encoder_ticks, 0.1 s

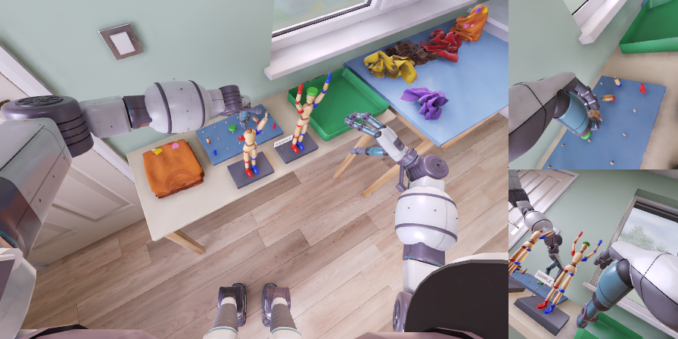R joints 9 21 21 88 116 -70 -89, 591 -354 895, 56 66 -50, 33 38 87, 119, tips 21 -14 152, 30 130 154, 6 130 154. L joints 75 31 -94 86 30 -54 71, 759 51 789, 0 0 -100, -99 10 0, 18, tips 21 -39 153, 34 -76 155, 9 -78 154. Torso joints 547. Base. Camera 123 0 1507, 47 0 -88, 1 -100 0
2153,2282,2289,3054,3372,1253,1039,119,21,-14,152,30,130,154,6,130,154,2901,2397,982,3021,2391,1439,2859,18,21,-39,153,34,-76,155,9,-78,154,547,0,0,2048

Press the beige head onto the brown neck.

2152,2281,2289,3053,3371,1253,1039,119,21,-14,152,30,130,154,6,130,155,2931,2430,984,3094,2413,1397,2862,2,23,-55,148,32,-68,152,8,-71,152,547,0,0,2048
